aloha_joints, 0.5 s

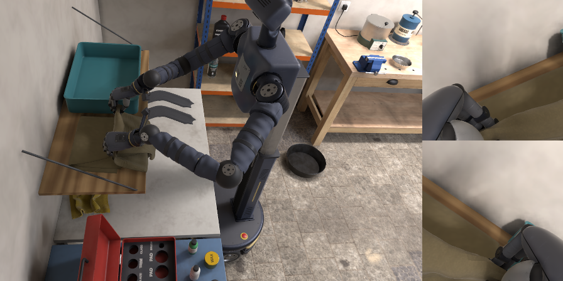R joints 48 10 -52 93 4 -83 57, 637 -9 1182, 25 6 -97, 97 -7 25, 3, tips 15 33 125, 22 51 126, 5 51 128, -13 48 122, -27 49 109. L joints 59 49 -66 96 46 -41 54, 651 182 1181, 21 -34 -92, -97 7 -24, 3, tips 15 -33 125, 21 -51 126, 2 -49 125, -13 -48 122, -27 -49 109. Torso joints 941. Base. Camera 561 1085 2204, -22 -65 -73, -97 18 13
[1.026, 0.862, -1.156, 1.676, 0.802, -0.721, 0.935, 0.03, 0.015, -0.033, 0.125, 0.021, -0.051, 0.126, 0.002, -0.049, 0.125, -0.013, -0.048, 0.122, -0.027, -0.049, 0.109, 0.845, 0.177, -0.908, 1.616, 0.070, -1.442, 1.000, 0.04, 0.015, 0.033, 0.125, 0.022, 0.051, 0.126, 0.005, 0.051, 0.128, -0.013, 0.048, 0.122, -0.027, 0.049, 0.109, 0.941, 0.000, 0.000, 0.000]

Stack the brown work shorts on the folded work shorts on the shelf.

[1.064, 0.794, -1.174, 1.545, 0.886, -0.705, 0.840, 0.00, 0.020, -0.074, 0.105, 0.019, -0.028, 0.114, 0.005, -0.039, 0.120, -0.013, -0.047, 0.121, -0.027, -0.049, 0.109, 0.880, 0.151, -0.891, 1.493, 0.107, -1.385, 0.960, 0.00, 0.019, 0.074, 0.105, 0.018, 0.029, 0.115, 0.005, 0.036, 0.120, -0.013, 0.047, 0.122, -0.027, 0.049, 0.109, 0.941, 0.000, 0.000, 0.000]
